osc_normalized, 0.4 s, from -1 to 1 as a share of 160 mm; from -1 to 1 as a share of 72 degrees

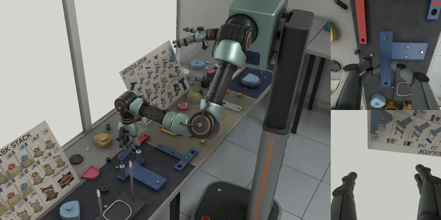R 475 -244 1134, 97 4 -25, -7 99 -12, 126, tips 0 -75 146, 12 74 147, -12 74 147. L 410 434 933, 0 1 -100, -98 20 0, 19, tips 0 19 145, 12 -18 145, -12 -17 146. Base. Camera -234 1464 2019, 34 -73 -59, -91 -42 0

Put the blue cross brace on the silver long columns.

[0.000, 0.000, 0.000, 0.000, 0.000, 0.000, -1.00, 0.000, 0.000, 0.000, 0.000, 0.000, 0.000, 0.000, 0.000, 0.000, 0.002, -0.003, -0.043, -0.001, 0.001, -0.009, 0.93, 0.000, 0.000, 0.000, 0.000, 0.000, 0.000, 0.000, 0.000, 0.000, 0.000, 0.000, 0.000]
